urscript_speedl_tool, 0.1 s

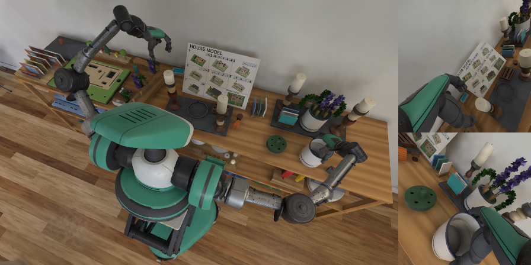R 563 915 415, 0 100 -1, 3 1 100, 96, tips 15 -17 119, 21 109 122, 4 106 125, -13 103 122, -28 100 105. L -181 597 737, 0 100 0, -71 0 -71, 64, tips 14 -7 125, 24 -86 126, 7 -86 125, -10 -40 66, -21 -39 60. Base. Camera 1815, -2 87 49, 100 2 0

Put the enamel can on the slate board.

speedl(in_tool([0.048, -0.011, -0.126, 0.00, 0.00, 0.00]), a=5) # right
rq_move(3) # right
set_thumb([0.000, 0.000, 0.000]) # right
set_index([0.000, 0.000, 0.000]) # right
set_middle([0.000, 0.000, 0.000]) # right
set_ring([0.000, 0.000, 0.000]) # right
set_little([0.000, 0.000, 0.000]) # right
speedl(in_tool([0.000, 0.000, 0.000, 0.00, 0.00, 0.00]), a=5) # left
rq_move(84) # left
set_thumb([0.000, 0.000, 0.000]) # left
set_index([0.000, 0.000, 0.000]) # left
set_middle([0.000, 0.000, 0.000]) # left
set_ring([0.000, 0.000, 0.000]) # left
set_little([0.000, 0.000, 0.000]) # left
set_base([0.000, 0.000, 0.00])
